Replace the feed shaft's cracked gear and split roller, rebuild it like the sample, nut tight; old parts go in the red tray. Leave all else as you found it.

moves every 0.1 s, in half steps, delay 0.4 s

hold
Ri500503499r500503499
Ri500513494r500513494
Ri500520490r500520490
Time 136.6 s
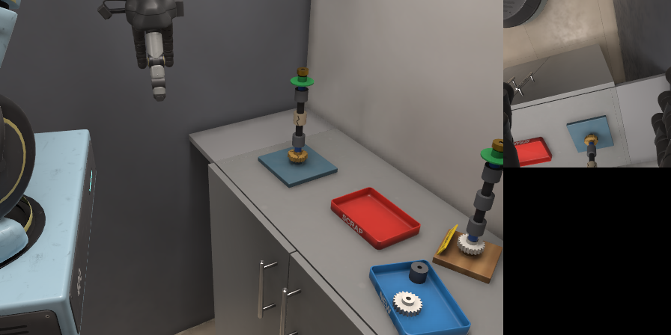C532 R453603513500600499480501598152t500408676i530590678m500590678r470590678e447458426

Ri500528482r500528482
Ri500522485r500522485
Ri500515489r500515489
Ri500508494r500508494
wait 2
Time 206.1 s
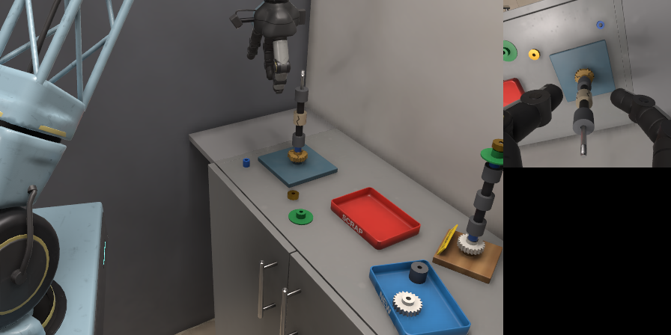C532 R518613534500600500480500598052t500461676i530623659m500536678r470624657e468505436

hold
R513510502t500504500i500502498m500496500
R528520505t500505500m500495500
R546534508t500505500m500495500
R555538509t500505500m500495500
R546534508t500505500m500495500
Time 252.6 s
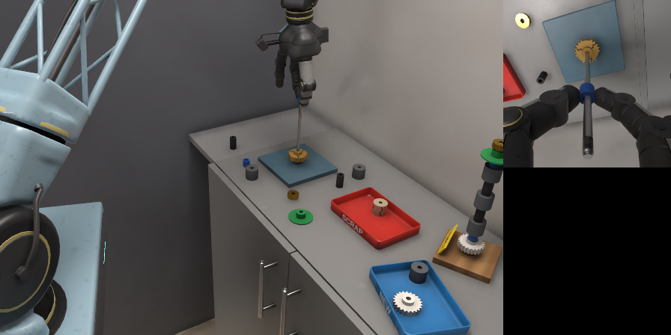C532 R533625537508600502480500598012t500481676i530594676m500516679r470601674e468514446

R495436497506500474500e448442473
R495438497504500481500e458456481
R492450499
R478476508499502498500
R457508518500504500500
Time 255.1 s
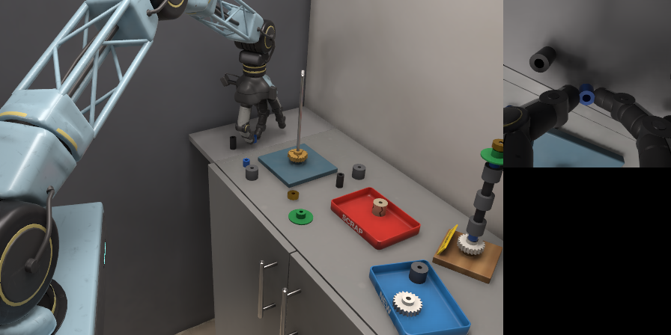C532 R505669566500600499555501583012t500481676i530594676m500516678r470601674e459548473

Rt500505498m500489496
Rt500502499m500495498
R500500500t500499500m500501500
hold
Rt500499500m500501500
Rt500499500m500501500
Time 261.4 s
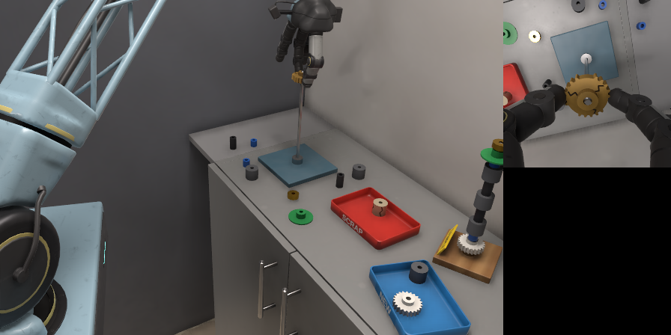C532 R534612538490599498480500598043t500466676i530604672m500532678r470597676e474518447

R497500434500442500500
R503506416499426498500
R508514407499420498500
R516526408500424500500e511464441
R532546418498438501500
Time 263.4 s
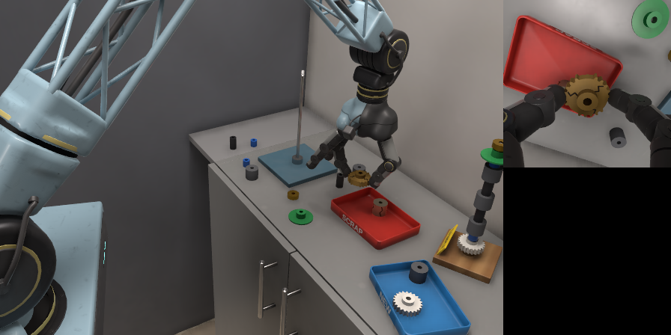C532 R562648485499600500421499562043t500466676i530604672m500532678r470597676e491510425

hold
hold
R499512498
R499526498
R497544500
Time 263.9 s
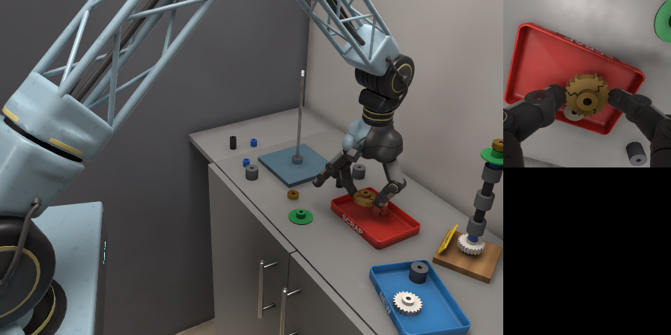C532 R565658481500600500424500565043t500466676i530604672m500532678r470597676e496515426

R498550501
R499544498
R499530498
R500512500
hold
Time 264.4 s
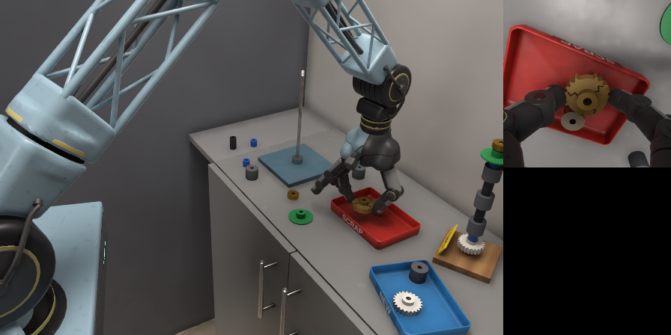C532 R565663481500600500424500565043t500466676i530604672m500532678r470597676e497517428

R500500500
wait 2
Rt500503499m500493498
R500502500t500501500m500499500
Rt500499500m500501500
hold
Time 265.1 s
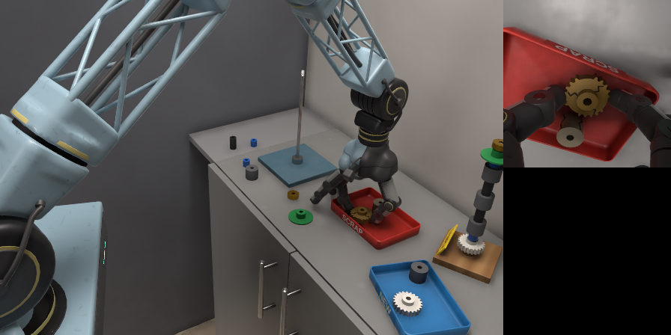C532 R565670481500600500424500565043t500466676i530604672m500532678r470597676e499520429

Rt500499500m500501500
R499496498t500499500m500501500
R500488500t500495500i500501499m500505500r500502499
R500474497t500493500i500510493m500506500r500514492
R502450493500502500500t500494500i500511492r500517490e481472487
R502434480500504500500t500497500i500513491r500516490e475462479
R505442454500508500500i500512490r500514490e480458467
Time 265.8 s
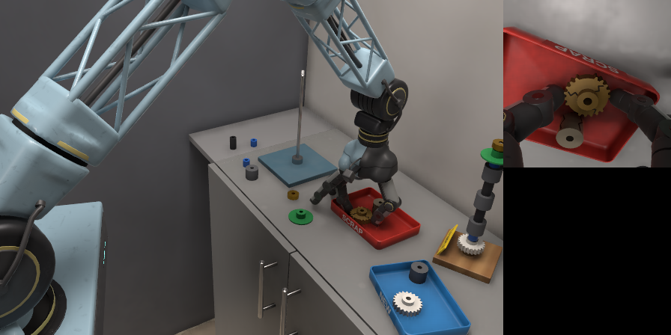C532 R565670481500600500424500565048t500464676i530604672m500535679r470597676e499520429

R509466421500514500500i500510492r500511491e492462457
R517484399500518500500r500509493e498466452
R515490393500518500500e501470452
R515492391500518500500i500503497r500504496e503472451
R513492389498520501500r500502498e504474452
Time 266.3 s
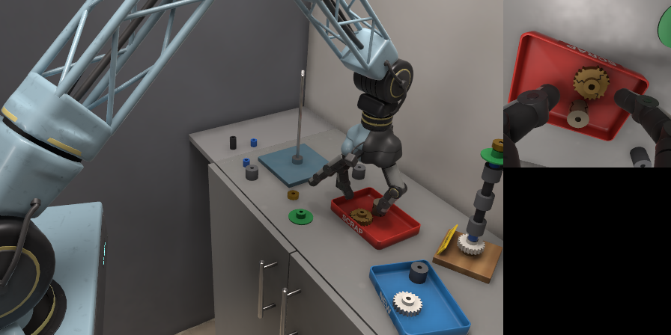C532 R565659478500600500426500567059t500458676i530619662m500540679r470616665e495513425

R515492388498520501500e502478453
R515492388500518500500i500503497e502480453
R515492388500518500500
R515492391500518500500
R514500402498518501500
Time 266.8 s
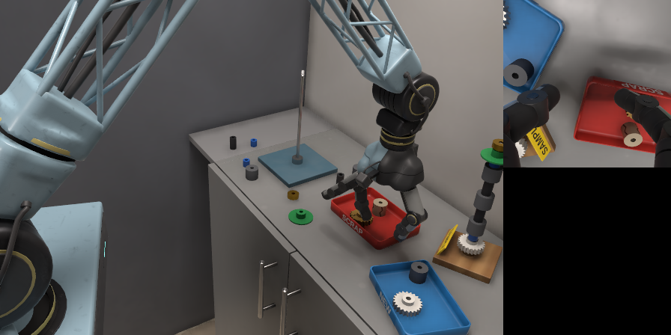C532 R569656451500600500438500578059t500458676i530623659m500540679r470624657e495505413

R510510416498516501500
R508524444
R502534472500504500500
R500528494
R500512500
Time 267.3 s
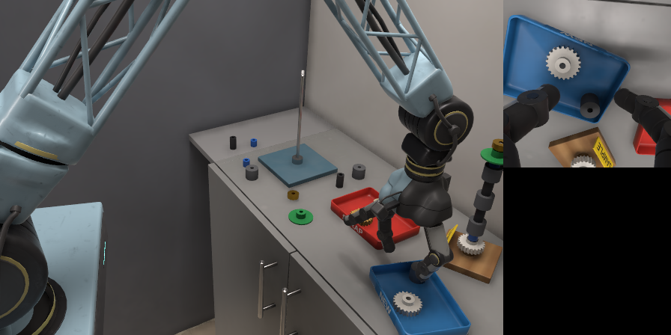C532 R572654427500600501450500586059t500458676i530622659m500540679r470625657e497501400

hold
hold
hold
R501522502
R501542502e521524519
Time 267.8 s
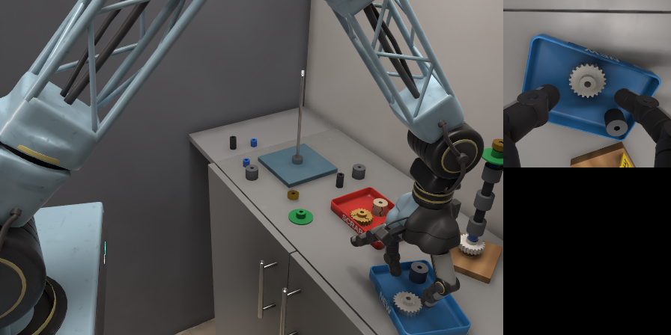C532 R574660417500600501455499589059t500458676i530622659m500540679r470625657e500503398

R501556502e527530522
R500546503e524526516
R498528501e515516506
Re506506500
hold
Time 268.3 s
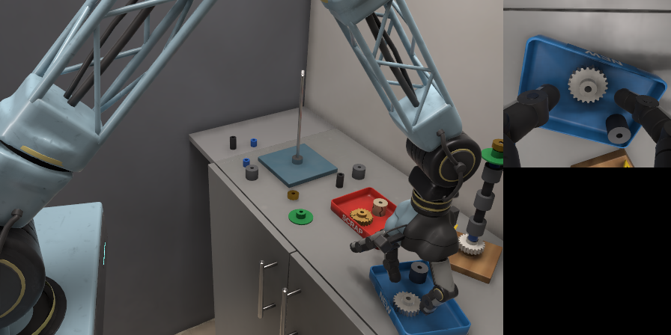C532 R574664417500600500455499589059t500458676i530622659m500540679r470625657e502505399

hold
hold
R500502500t500503500i500503497m500496499
Rt500505500m500494499
hold
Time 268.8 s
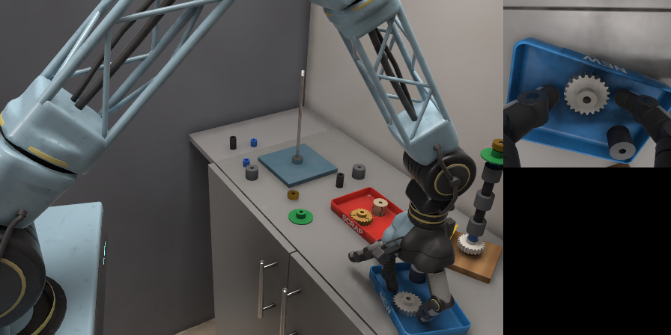C532 R574670417500600500455500589059t500458676i530622659m500540679r470625657e506508401

Rt500505500i500503497m500495500
R500500500t500505500m500496500
Rt500505500m500496500
Rt500501500m500500501
Rt500502499i500503498m500496499r500498501
Rt500504499i500499501m500492498r500493506
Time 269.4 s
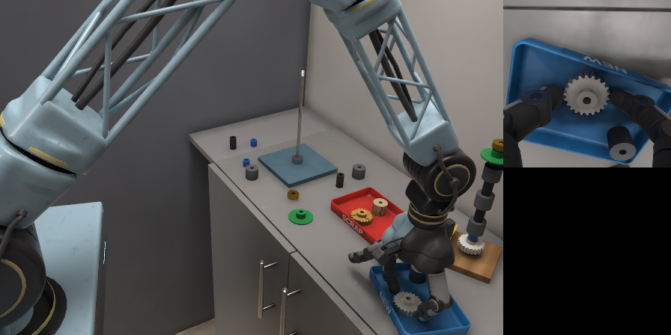C532 R574670417500600500455500589049t500463676i530621660m500535678r470625657e506509401

Ri500495504r500493506
Rt500505499i500492506r500492506
R500488500i500492506r500492506
R500468500i500492506r500492506
R504454507i500492505r500492505
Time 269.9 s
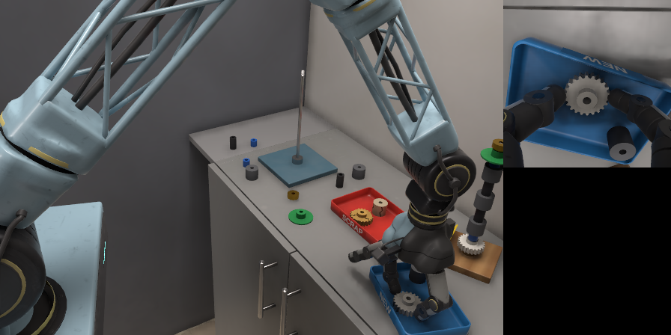C532 R574670418500600500455500589044t500465676i530622660m500533678r470621660e506509401

R510450518i500493505r500492505
R523464543r500492505
R538480570i500496502r500492504
R542498580i500498501
R538510570
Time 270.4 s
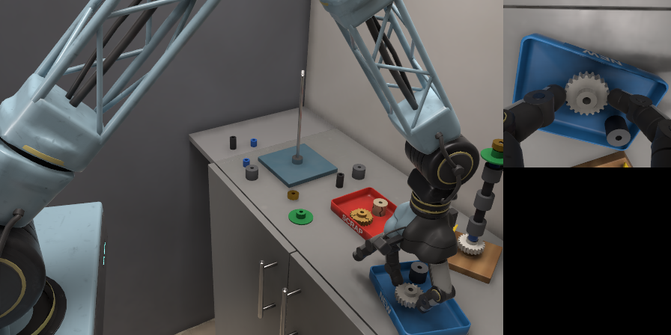C532 R574664418500600501455500589044t500465676i530609669m500532678r470609669e503506400

R525514545i500498501
R511516519
R502518506
R500516500i500498501
R500512500
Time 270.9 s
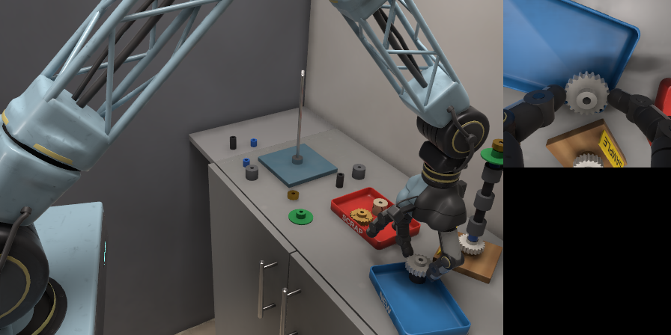C532 R582661433500600500455500589044t500465676i530605672m500532678r470600673e504510407

hold
R497496503500502500500i500498501
R493474511
R487454534500506500500
R480440566500510500500e459480532
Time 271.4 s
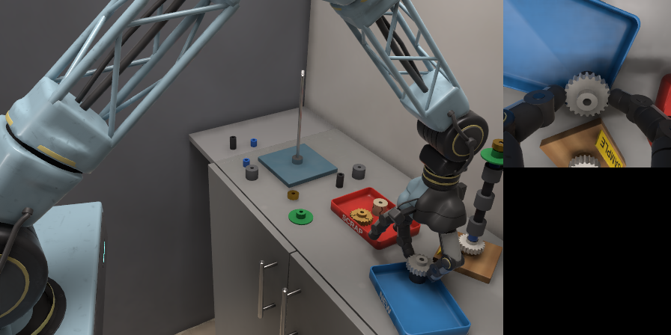C532 R584664436500600500455500589044t500465675i530602673m500532677r470600673e506513409

R475440592500514500500e452484546
R470442601498514501500
R470444601498516501500
R470442601500516500500
R467442604500516500500
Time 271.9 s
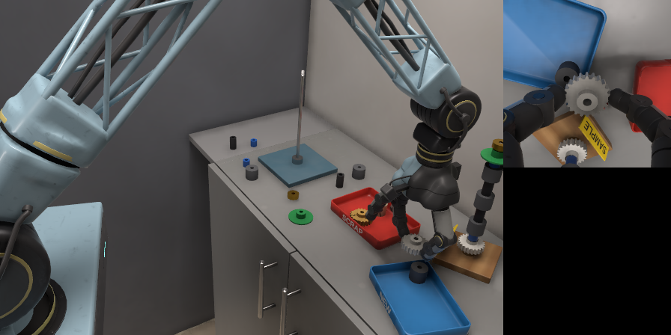C532 R581655444500600500460500592044t500465675i530601674m500533678r470600673e501510411

R466444602501516502500
R468442601501516502500e461500538
R468442598500518500500
R463440599500520500500
R461440596500520500500
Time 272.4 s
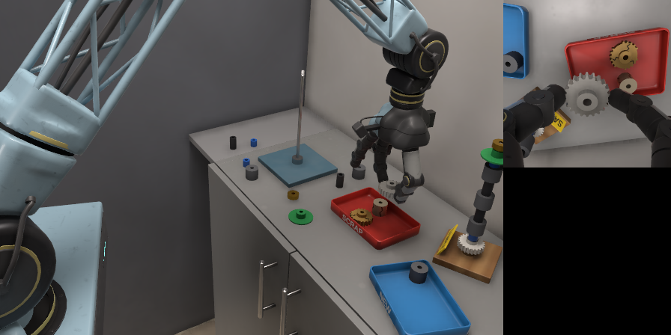C532 R573641470500600499473501596044t500465675i530601674m500533678r470600673e490507422

R460436592503522500500
R456434590503524500500
R452432588500524500500
R449434585500522500500e462506535
R445436586500516500500
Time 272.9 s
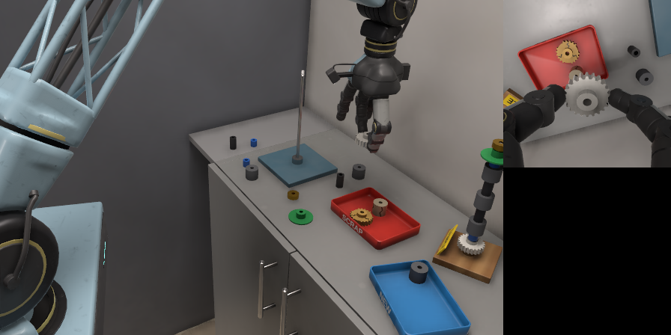C532 R564626494500600499489501599044t500465675i530601674m500533678r470600673e481508431

R440440584
R434446582500492500500
R428456582501476502500
R432464578501466502500
R454474570500464500500
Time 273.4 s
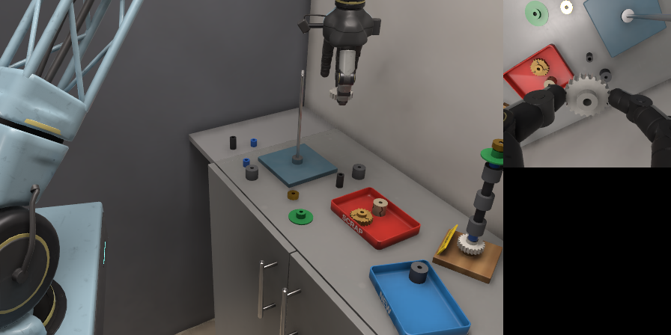C532 R551610516500600500507500600044t500465675i530601674m500533678r470600673e472508438

R487488556500472500500
R518502537500482500500
R530508517
R521506506
hold
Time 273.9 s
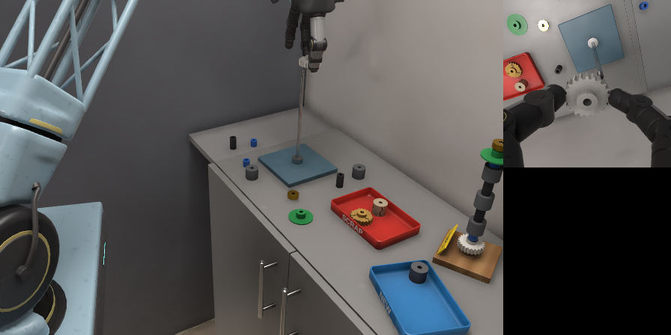C532 R537601534500600500488500599044t500465675i530601674m500533678r470600673e467511444

hold
hold
hold
hold
hold
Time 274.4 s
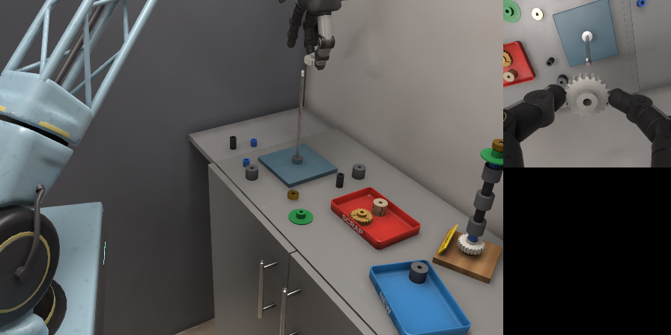C532 R540601539500600500480500598044t500465675i530601674m500533678r470600673e471517447

R496500498
R492502496
R489502496
R489502496
R489502496
R487502498
R487502498
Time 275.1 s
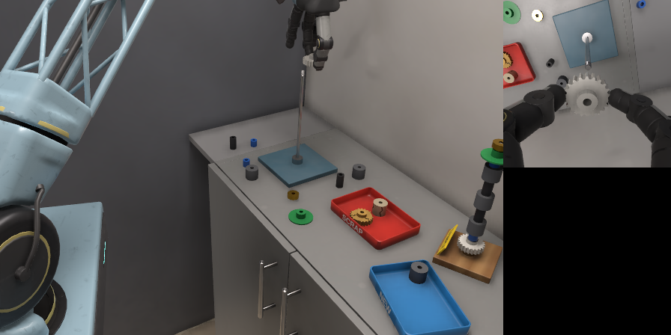C532 R539602539500600500480500598044t500465675i530601674m500533678r470600673e470516447

R489504496e487494500
R489504496
R489502496
R487502498
R490504498
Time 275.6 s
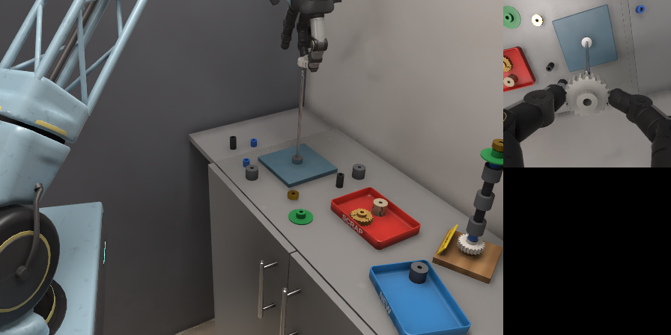C532 R536603538500600500480500598044t500465675i530601674m500533678r470600673e469514446

R493508498
R499510498
R500512497
R500512500
R500512500
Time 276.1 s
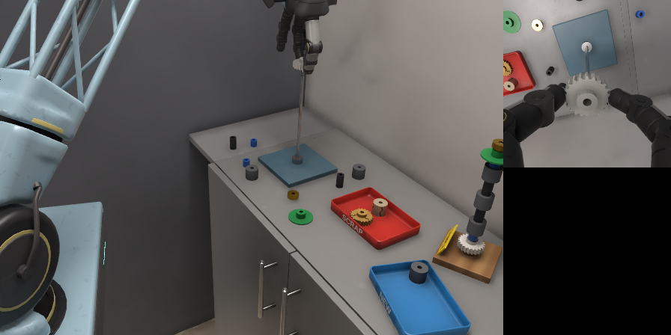C532 R534604538500600500480500598044t500465675i530601674m500533678r470600673e466513446

R500512500
hold
hold
hold
R499518498
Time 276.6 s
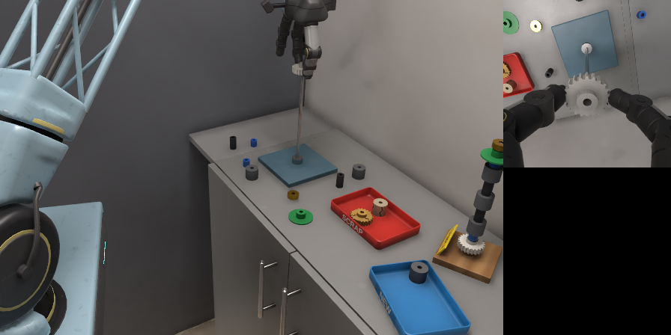C532 R533607538500600500480500598044t500465675i530601674m500533678r470600673e466513446

R499538498502500499500
R499556498504500492500
R497560500504500481500
R493564498506500466500
R492568499508500457500e414482516
R492568496510500450500e403486519
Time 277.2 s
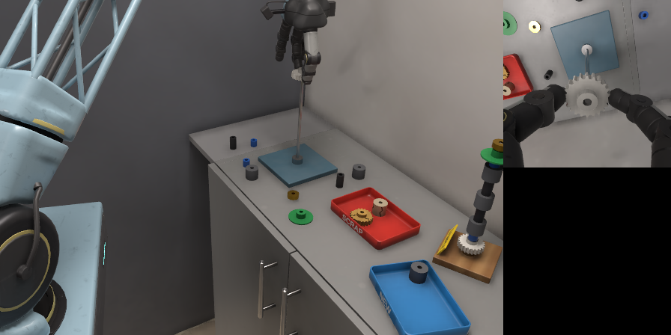C532 R533611537500600500480500598044t500465675i530601674m500533678r470600673e466514447

R492568496510500450500e407496523
R493570498509498458500e419512532
R494576500507498468500e430530544
R497588500503500482500
R497600500501500492500
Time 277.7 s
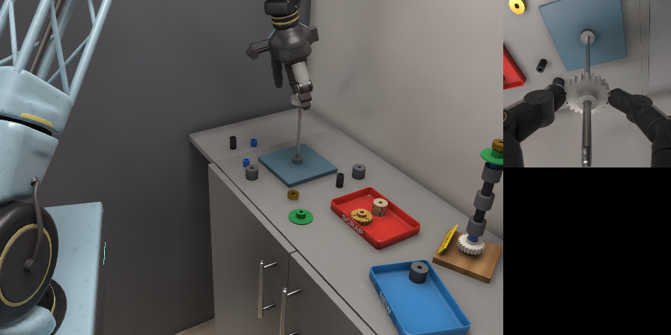C532 R533628537527596505480500598044t500465675i530601674m500533678r470600673e452511449

R502604499
R499598498
R499574498
R499548498
R500520500
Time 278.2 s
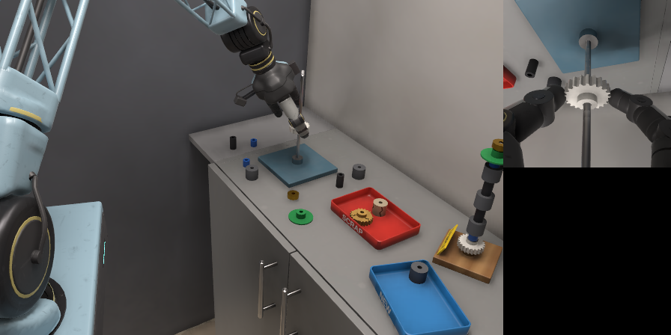C532 R532648537548587510480500598044t500465675i530601674m500533678r470600673e439518459

hold
R500500500
hold
hold
Rt500502500m500496500
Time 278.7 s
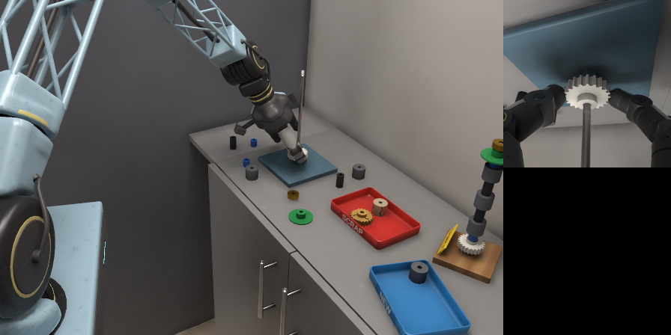C532 R532664537549587510480500598044t500465675i530601674m500533678r470600673e440528466

R499500498t500501500m500500501
Rt500499500m500501500
R497500500
R485492497t500499500m500501499
R468484493t500498500
R438478489500502500500t500494500i500502499m500505500r500502499
R421478491500506503500t500493500i500512492m500507500r500512493
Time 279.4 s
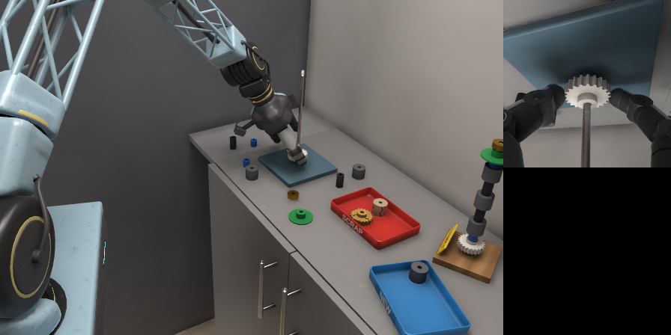C532 R532665537549587510480500598047t500464676i530601674m500534678r470600673e440528466

R417478513498518513500i500516490r500515491
R433476541498534523500i500516489r500515491
R456480569499550533500t500498500i500513491r500512492e541534520
R470482586501558541500i500509493r500510493e566556531
R478484592506564545500i500506495r500508494e585570535
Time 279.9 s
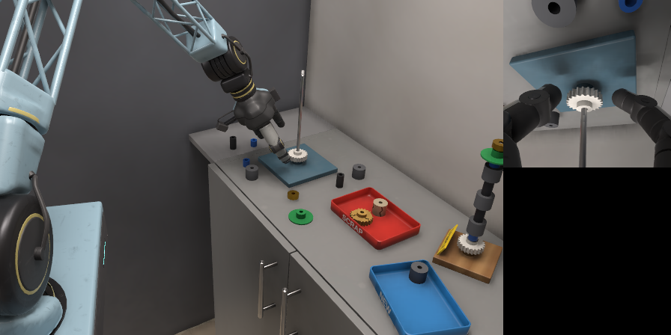C532 R519661536548587509482499598057t500459676i530606670m500539678r470605670e432523464

R484486592512564545500e590570529
R485494581515558540500i500501499r500502498
R487504568514548532500i500503497
R492520543511532522500r500502498
R498532523508516512500
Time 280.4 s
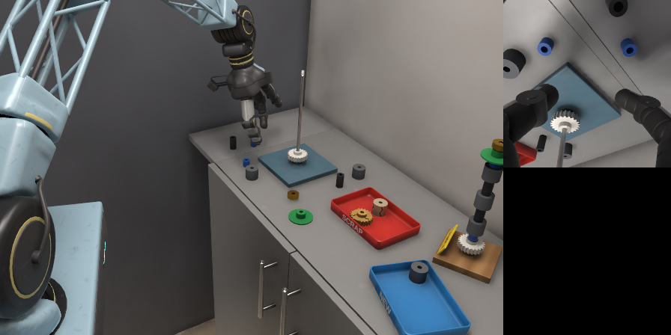C532 R508656553521598494528500596061t500457676i530623658m500541678r470624658e440531468

R501526507
Rr500503497
R500500500
hold
hold
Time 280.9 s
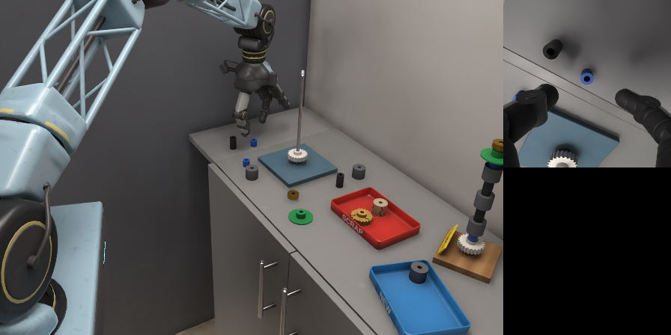C532 R505660566500600499555500584061t500457676i530622659m500541678r470622659e453544473

R500522500t500503500i500502498m500497500r500503498
R499544498t500505500m500496500
R499558498500502500500
R500548500t500505500m500496500
R500528497t500505500m500496500
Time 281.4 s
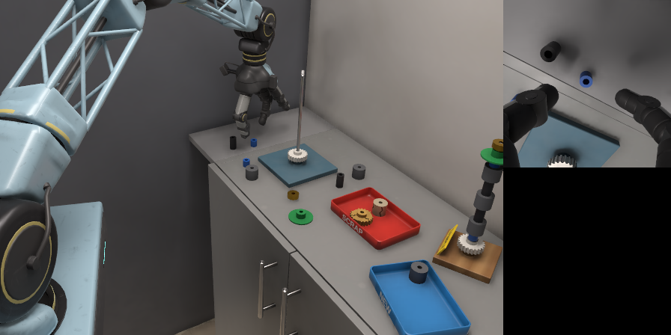C532 R505660566500600500555500584061t500457676i530622659m500541678r470622659e454545473

Rt500505500m500496500
R500498500t500505500m500496500
Rt500505500m500496500
Rt500505500m500496500
Rt500505500m500496500
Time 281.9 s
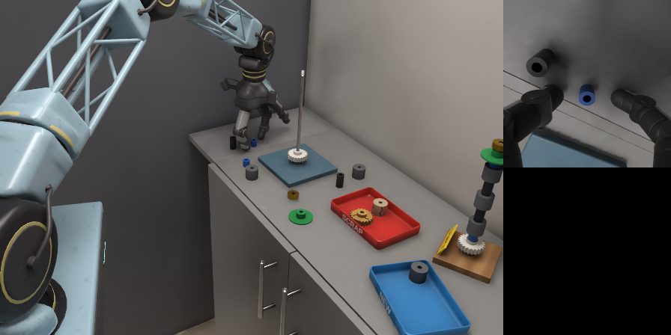C532 R505671566500600500555500583051t500462676i530621660m500536678r470624657e455550475

Rt500505500m500496500
Rt500505500m500496500
Rt500505500m500496500
Rt500505500m500496500
Rt500505500m500496500
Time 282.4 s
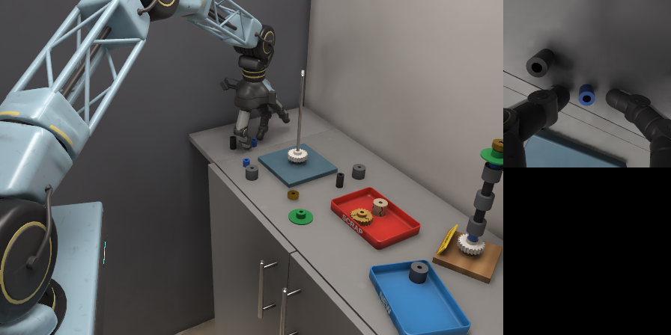C532 R505671566500600500555500583038t500469676i530621660m500531678r470625657e455550475

Rt500505500m500496500
Rt500505500m500496500
Rt500504500m500496500
Rt500504500m500496500
Rt500504500m500496500
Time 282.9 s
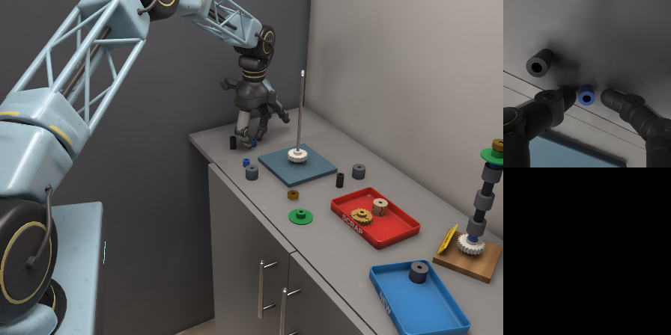C532 R505671566500600500555500583025t500476676i530621660m500524678r470625657e455550475

Rt500504500m500496500
Rt500501500m500500501
Rt500502499i500502498m500496499r500498502
Rt500505498i500498501m500491497r500493506
Ri500494505m500490496
Rt500507498i500492506m500489496r500492506
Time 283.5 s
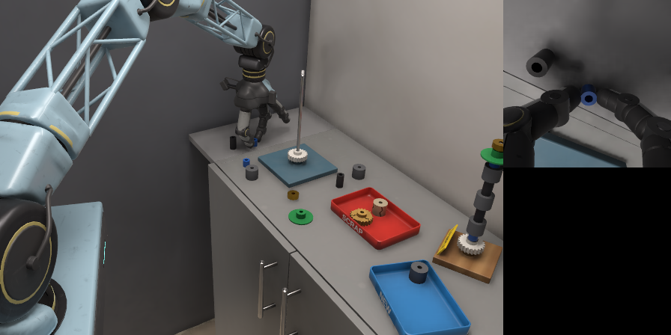C532 R505671566500600500555500583015t500482676i530621660m500520678r470625657e455550475

Ri500494505r500492506
Ri500495503r500492506
R500496500i500498501r500492505
R500478500i500498501r500492505
R500454497500496500500i500494503r500492505
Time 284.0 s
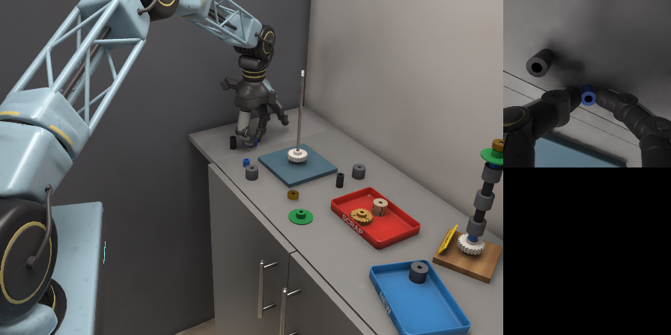C532 R505671566500600500555500583012t500483676i530615665m500518678r470619662e455550475

R507424489500484500500i500494504r500492505
R513404478500468500500i500494503r500492505e504440471
R524396467500448500500i500495503r500493503e512428458
R529398457500432500500i500497501e521428453
R534400453498428501500i500497501r500497501
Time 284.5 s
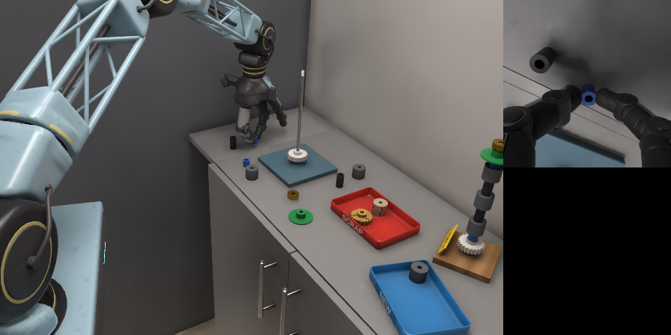C532 R505667566500600500555500584012t500483676i530607670m500518678r470606670e455548474

R534400453497434500500r500497501
R534400453499450498500i500496502
R532398454500466500500
R533398456
R533400456498498501500
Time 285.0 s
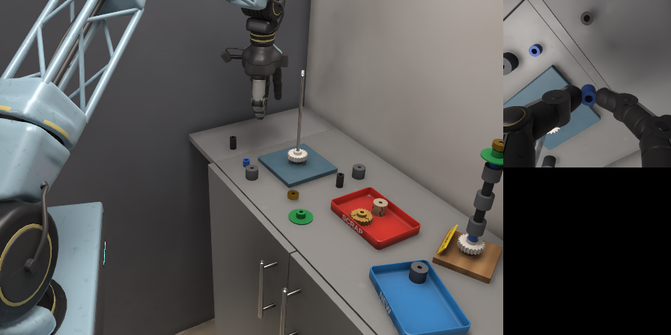C532 R511643558500600501513499599012t500483676i530600674m500518678r470597675e458530463

R534402453497502500500
R535404452497498500500e500462463
R546418456498492501500
R557436465500488500500
R561468482
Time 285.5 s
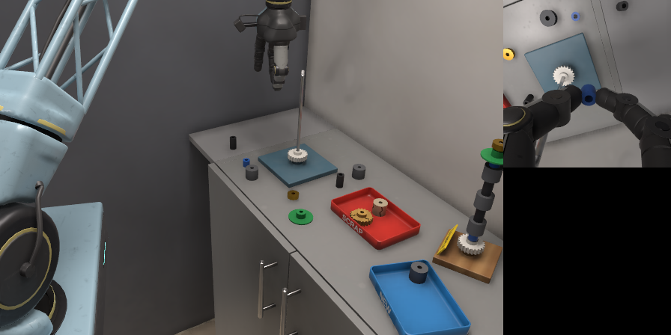C532 R519618547500600501486499599012t500483676i530596676m500518678r470594676e462516451

R551490496499496498500
R529506504
R513504502
R502500499500500500500
R499498498
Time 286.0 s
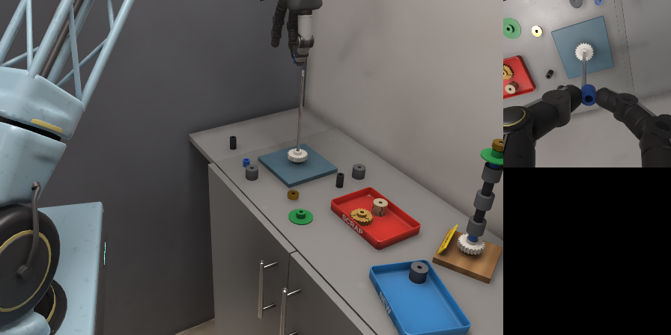C532 R531599537500600501481499598012t500483676i530596676m500518678r470594676e466510443

hold
hold
hold
R499502498
R496504498
